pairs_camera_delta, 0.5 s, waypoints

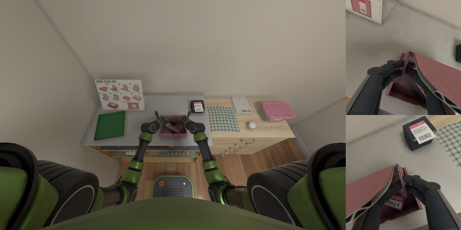R 99 44 927, 9 -8 99, 96 28 -7, 0, tips 0 -7 144, 12 6 146, -12 9 146. L -98 44 927, -9 -7 99, 96 -28 7, 0, tips 0 8 145, 12 -5 146, -12 -9 147. Base. Head 0 57. Camera 1824, 0 -54 -84

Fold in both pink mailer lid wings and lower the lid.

R: position x=+0 y=+26 z=+5 rotation rx=+13.6 ry=-0.7 rz=-1.6 thumb thumb_x=+0 thumb_y=+14 thumb_z=-7 index index_x=+0 index_y=-11 index_z=-5 middle middle_x=+0 middle_y=-16 middle_z=-8 | L: position x=+0 y=+26 z=+6 rotation rx=+13.9 ry=+0.3 rz=+1.8 thumb thumb_x=+0 thumb_y=-16 thumb_z=-8 index index_x=+0 index_y=+10 index_z=-5 middle middle_x=+0 middle_y=+17 middle_z=-8 | base forward=+0 left=+0 turn_left=+0.0 | head pan=+0.1 tilt=+0.0
